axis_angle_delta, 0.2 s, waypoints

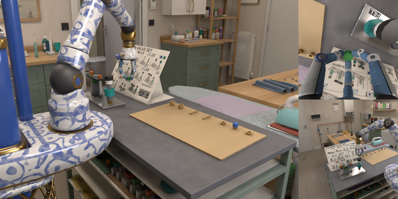R 474 277 151, 1 0 -100, 10 100 0, 22, tips 0 -19 146, 16 9 146, -16 10 147. Base. Camera -250 -947 503, 54 78 -32, 82 -57 0

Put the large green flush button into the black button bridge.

position: -2.4 6.1 1.0; rotation: 0.00 0.00 1.00 2.0; gripper: 0.6; thumb: 0.0 0.8 -0.3; index: -0.9 -0.4 -0.4; middle: 1.0 -0.7 -0.5
base: 0.0 0.0 0.0
